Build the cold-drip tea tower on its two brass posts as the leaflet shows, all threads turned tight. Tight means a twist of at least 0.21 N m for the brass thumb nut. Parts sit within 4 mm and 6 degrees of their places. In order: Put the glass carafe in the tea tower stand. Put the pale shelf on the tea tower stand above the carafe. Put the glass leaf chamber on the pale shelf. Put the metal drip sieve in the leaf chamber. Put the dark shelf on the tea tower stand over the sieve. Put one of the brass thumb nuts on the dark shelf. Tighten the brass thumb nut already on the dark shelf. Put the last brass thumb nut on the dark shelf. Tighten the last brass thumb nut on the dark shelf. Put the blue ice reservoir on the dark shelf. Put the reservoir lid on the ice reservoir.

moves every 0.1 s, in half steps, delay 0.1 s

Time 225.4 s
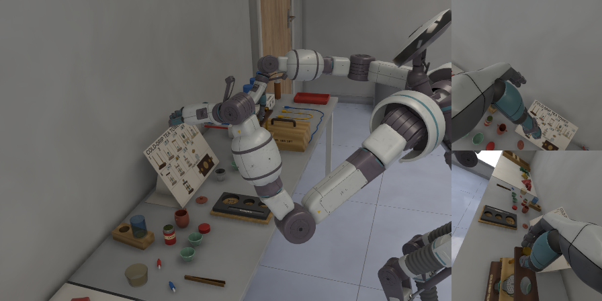C528 R513727750501600500426501433023t521533653i533576655m509578655e639688787 L455667634480549585597500523119t521514652i530370654m506370654e536747578

R502498501499576502500t501505499i500499499m500498499
R500500500499578502500t501511498i499497499m500495498
R499498502499578502500t501515497i499496498m500492497
R497500501502578501500t501512497i499495498e501464498
R497500501502580501500t501512497i499494498m499491497
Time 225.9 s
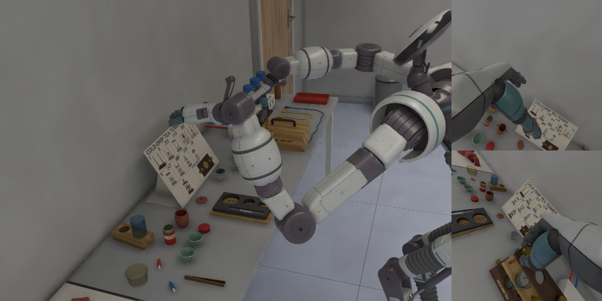C528 R513726750501600499400501499018t522537653i533574654m509578655e646676792 L455667634480549585597500523119t521514652i530370654m506370654e536747578

R497500501502584501500
R497500501500590500500e461462470
R497500501501596498500t500512497m500492497
R497500501503602499500e428464442
R497500501503606499500
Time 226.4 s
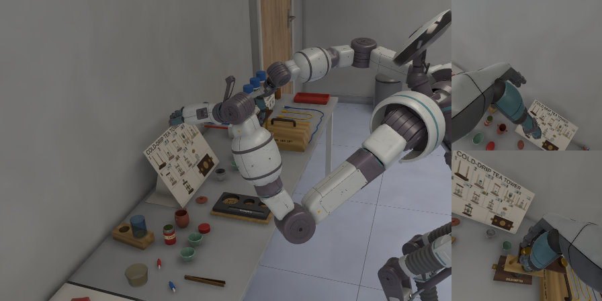C528 R512726750500600499430501572018t522537653i533573654m509577655e635669783 L455667634480549585597500523119t521514652i530370654m506370654e536747578

R499498502503608499500e414486424
R499500502502610496500
R497500501502608496500e411494407
R497498501502608496500
R500498500502608496500e426500403
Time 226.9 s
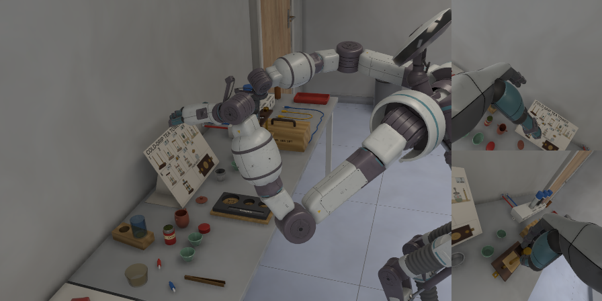C528 R512726751499600499518501598018t521536653i533572654m509577655e615668764 L455667634480549585597500523119t521514652i530370654m506370654e537746579

R501504498502606496500i500497499e430476396
R501502498502596496500e440450389 Le497502496
R501500498501588498500e448452389
R498498499500564500500e465472415
R498498499500532500500
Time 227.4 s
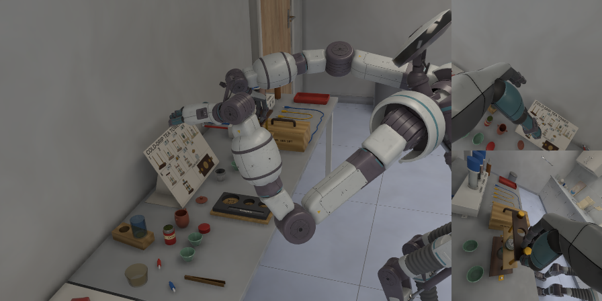C528 R512726751500600500583500556018t521537653i534573654m509577655e602661739 L455668634480549585597500523119t521514652i530370654m506370654e536747578

R498498499
Rm499489496
hold
hold
R498498499500496500500t500508498i499497499m500493497
R498496499500488500500t500502499i500499499m500498499
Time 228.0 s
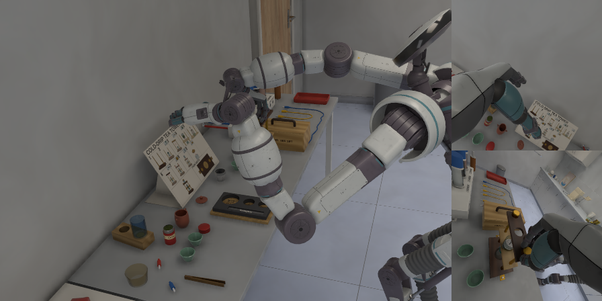C528 R512726751500600500584500554018t521537653i534573654m508578655e601660737 L455667634480549585597500523119t521514652i530370654m506370654e536747578

R499496497497470501500t500499500i500501500m500501500e516490532
R499496497497450501500e530496558
R500498500497422501500t500499500e545506588
R498498499499398502500t500499500i500500499m500501500e560520608
R501500498499386502500t500496500i500502500m500503500e570518613
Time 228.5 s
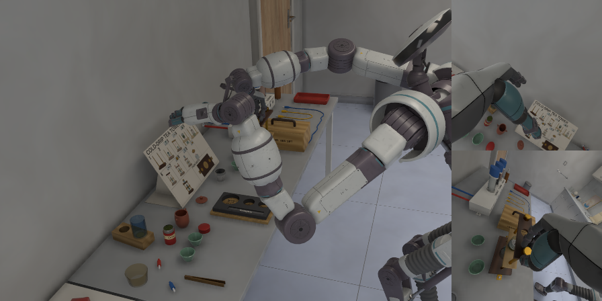C528 R512726751501600500554500584021t522536653i534575654m508580656e606660747 L455667634480549585597500523119t521514652i530370654m506370654e536746578

R501500498499384502500t499492500i500510500m500508499
R503500499499384502500t500494500i500510501
R504500497497384501500t500497500m501504499e589508597 Le502500501
R503500499497384501500t500501500m501500499
R502504501497386501500m500499500e591524583
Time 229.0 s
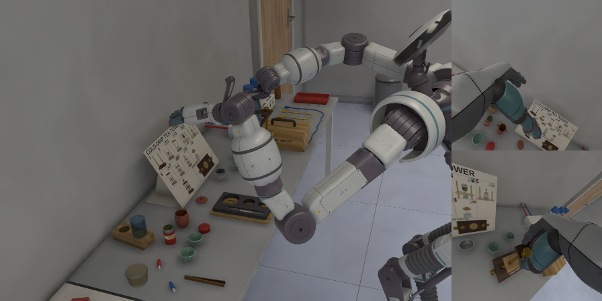C528 R512725750501600501447500585036t521529653i534585655m509587654e630663777 L455667634480549585597500523119t521514652i530370654m506370654e536747578

R504504502496392503500m500499500
R504502500496400503500e570532558
R503502499495408502500
R502502501496416500500e539534530
R499502502496420500500
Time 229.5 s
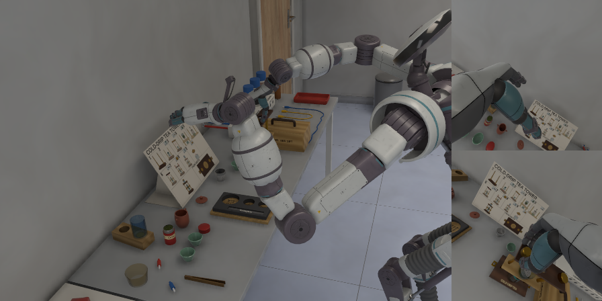C528 R513726750501600501401501515035t521530653i534585655m509586654e645670790 L455667634480549585597500523119t521514652i530370654m506370654e536747578

R499502502497424501500
R502508501496426500500
R501502503496426500500
R499502502496422498500
R500502500498418499500
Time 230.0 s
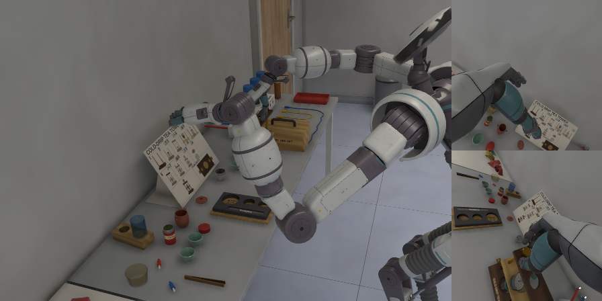C528 R513726751500600501413500450035t521530653i534585655m509586654e644682790 L455667634480549585597500523119t521514652i530370654m506370654e537746578

R499502497498418499500
R500502500498442499500
hold
R501500498499494497500
R501500498
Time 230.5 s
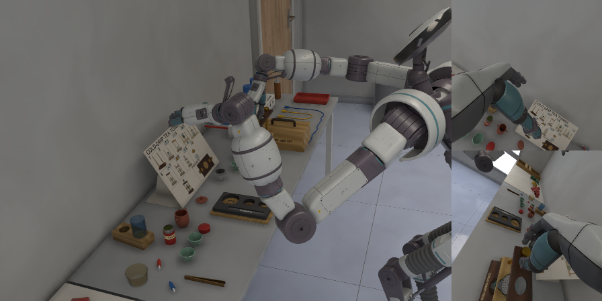C528 R513726750499600500440500420035t521530653i534585655m509586654e636688785 L455667634480549585597500523119t521514652i530370654m506370654e537746578

hold
Ri500499500m500499500
R500502500500504500500t500504500i500496500m500496500
R500504500500508500500i500495500m500495500
R503504499500510500500i500495500m500495500
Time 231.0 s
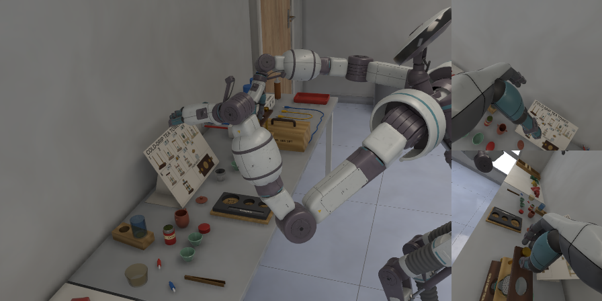C528 R513726750500600500438500421029t521533653i534582655m509583654e636688785 L455667634480549585597500523119t521514652i530370654m506370654e537746578

R501502498500510500500t500503500i500495500m500495500
R500500500500516500500t500503500i500495500m500495500
R499500502500524500500t500503500i500495500m500495500
R500500500500544500500t500498500i500495500m500499500
R500500500500564500500t500498500i500495500e540466528
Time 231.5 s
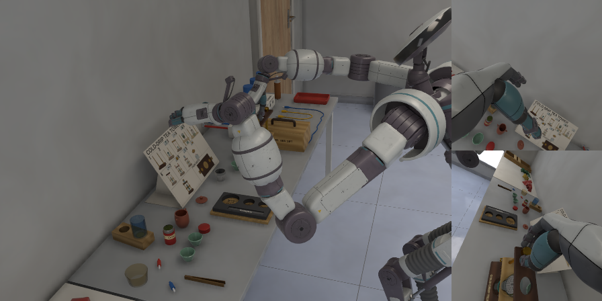C528 R513726750500600500424501435021t521535653i534575655m509578655e640687788 L455667634480549585597500523119t521514652i530370654m506370654e537746578

R500500500500576500500t501502500i499500500m500498499
R500500500500578500500t501509499i499498499m500495498
R500502500499578502500t501514497i498496498m499492497
R497500501499578502500t501514497i499494498m499491497e504470502
R499500502502580501500i499493498m499490497
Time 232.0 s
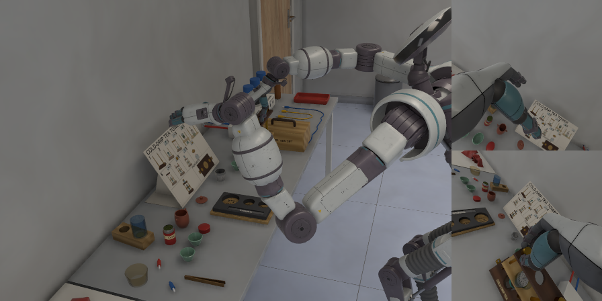C528 R513726750501600499400501497018t522537653i533574654m509578655e646677791 L455667634480549585597500523119t521514652i530370654m506370654e537746578

R499500502503582499500
R497500501503588499500e461460470
R496502503502596501500
R498500504502602501500e435470449
R498500504501606498500
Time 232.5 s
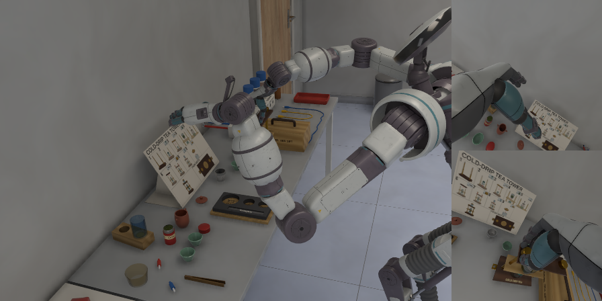C528 R512726750499600499428500569017t522537653i534573654m509577655e636670784 L455667634480549585597500523119t521514652i530370654m506370654e537746578

R496500503502608496500e412484423
R497500501504608497500
R499500502504608497500t499514496i499495498e414494411
R499500502502608496500
R500500500502608496500e422504403
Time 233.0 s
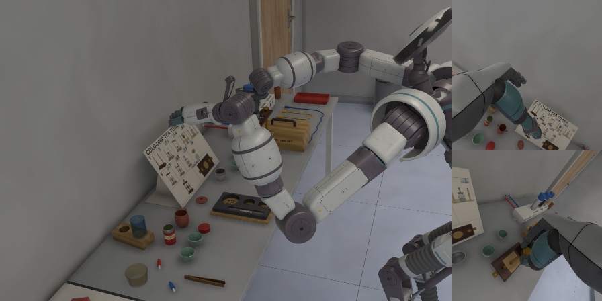C528 R512726751499600499514501599017t521536653i534572654m509577655e616669764 L455667634480549585597500523119t521514652i530370654m506370654e537746578

R500502500502606496500e430476396
R501500498502600496500e437446390
R501500498501592498500e444448385 Le501500503
R499498497500570500500e460464408
R499498497500536500500
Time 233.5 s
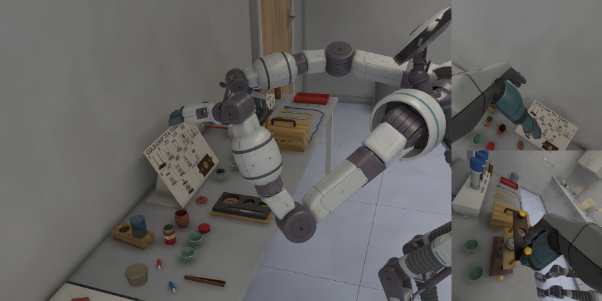C528 R512726751500600500582500557017t521537653i534572654m509577655e602660739 L455667634480549585597500523119t521514652i530370654m506370654e537746579

hold
hold
hold
R499498497500496500500t501507498i499498499m500495498
R499496497500488500500t499500500i500499500m500499500
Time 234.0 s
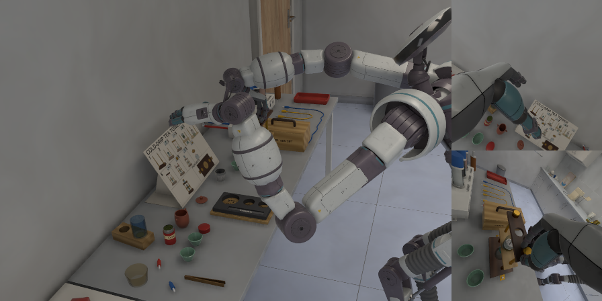C528 R512726751500600500584500554017t521537653i534572654m509578655e601660737 L455667634480549585597500523119t521514652i530370654m506370654e537746579

R499496497499472502500t500499500i500501500m500501500e518490533
R499496497497450501500e530498558
R500500500498422499500t500499500i500500499m500500499e544510585
R498500499500398500500t500498500i500500499m500500499e560520606
R501502498499386502500t500495500i500504500m500505500e572516614
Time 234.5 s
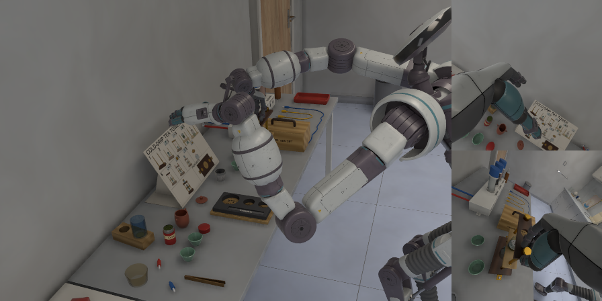C528 R512726751501600500545499589022t521535653i534575654m509580655e609661753 L455668634480549585597500523119t521514652i530370654m506370654e537747579

R501496498498384504500t500492500i500512500m500508499
R503500499497384501500t500495500e586500603
R503498499497384501500t500499500i499506500m500503499
R503502499497384501500m501500500
R504506500497386501500m500499500e593520584
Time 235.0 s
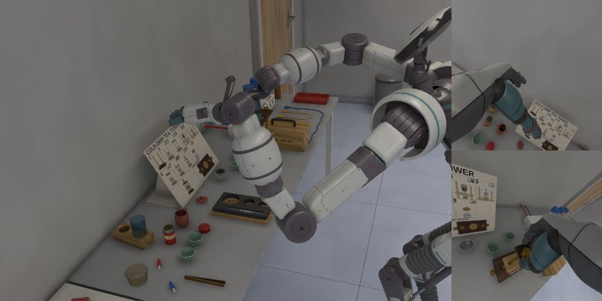C528 R512725750501600501448500585036t521530653i534586654m509587654e630662777 L455667634480549585597500523119t521514652i530370654m506370654e537746579

R504504500497392501500m500499500
R504500500496398503500e570534558
R503500499495406502500
R501502503495416502500e543534531
R501504503496422500500
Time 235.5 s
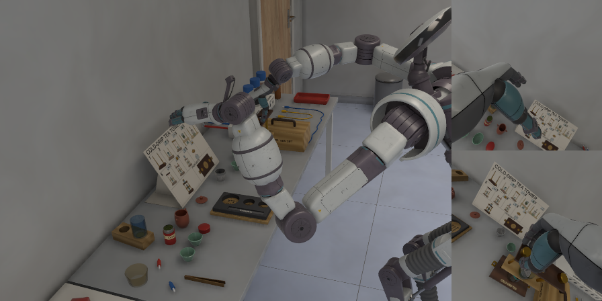C528 R513726750501600501401500515035t521530653i533585654m509586654e645670790 L455667634480549585597500523119t521514652i530370654m506370654e537746579

R499502502497424501500
R500506500497424501500
R499502502496426500500
R501500503496424498500
R502502501498418499500
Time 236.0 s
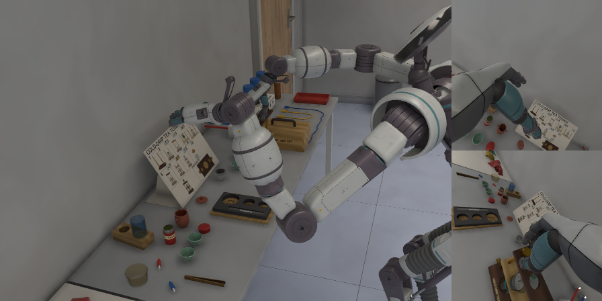C528 R513725751500600501413500451035t521530653i533585654m509586654e644682790 L455667634480549585597500523119t521514652i530370654m506370654e537746579

R501502498498416499500
R499504497496442498500
R499502497497474496500
R500502500499494497500
hold
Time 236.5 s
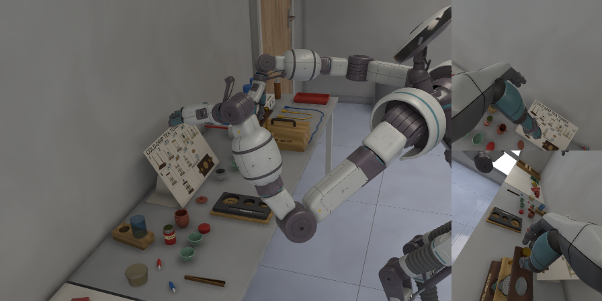C528 R513726750500600500440500420035t521530653i533585654m509586654e636688785 L455668634480549585597500523119t521514652i530370654m506370654e537746579

hold
R500504500501504498500t500501500i500501500m500499500
R498504499501508498500t500505500i500497500m500496500
R500504500500510500500m500495500
R500500500500512500500t500505500m500495500
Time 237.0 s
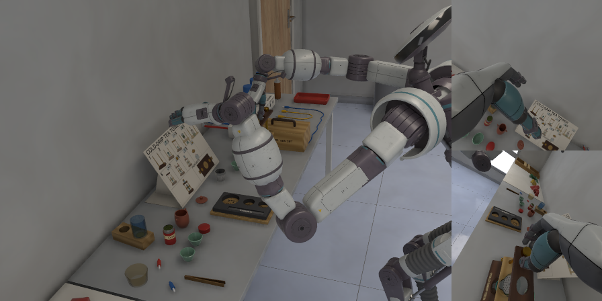C528 R513726750500600500437500422029t521534653i533583654m509583654e637687785 L455667634480549585597500523119t521514652i530370654m506370654e537746579

R502500501500518500500t500504500i500497500m500495500
R500500500500528500500t500504500i500497500m500495500
R500500500500548500500t500499500i500497501m500495500
R498500499500566500500i500497501m500500499e540464528
R500500500499576502500i500496500
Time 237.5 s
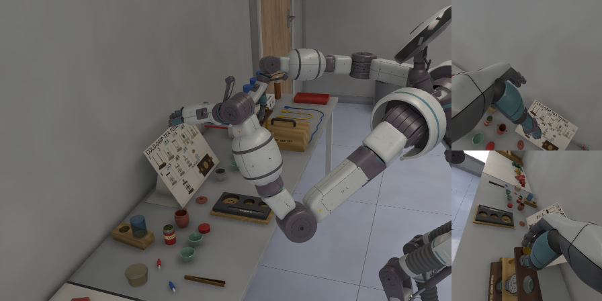C528 R513727751501600500415501448023t521535653i533579655m509578655e643684789 L455668634480549585597500523119t521514652i530370654m506370654e537746579

R501498498499578502500i500494500
R499500497501578503500i500494500e518460509
R498500499502578501500t501504499i500498499m500499500
R497500501502580501500t501509498i499497498m500496499
R496502503500584500500t502514496i499496497m500494498
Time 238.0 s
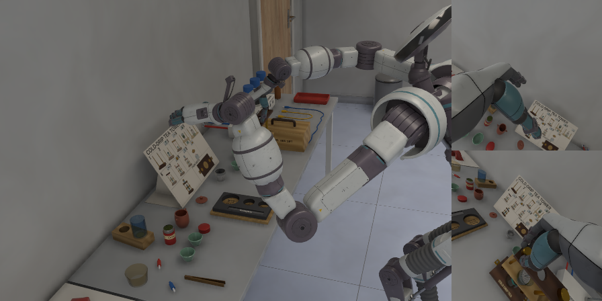C528 R513726750501600500401501514020t521536653i534575654m509579654e646674791 L455667634480549585597500523119t521514652i530370654m506370654e538746579

R497500501500590500500t502514497i499494498m500494498
R497500501503596499500t501513497e441468457
R495500502503602499500
R495498502504606497500e419480433
R496498503504608497500
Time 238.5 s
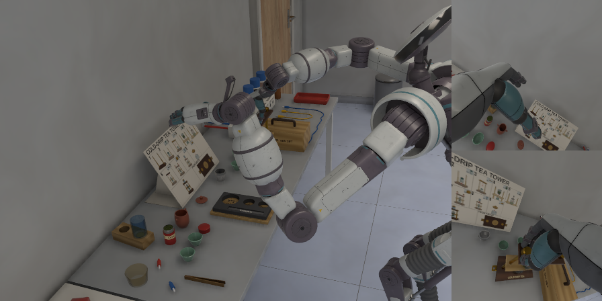C528 R512726750499600498445501583019t521537653i534574654m509578654e632668780 L455667634480549585597500523119t521514652i530370654m506370654e537746579

R496500503504610497500e413498417
R496500503504610497500e417494410
R496498503502608496500e417498403
R497498501502608496500e424496400
R499502502502606496500e430470391
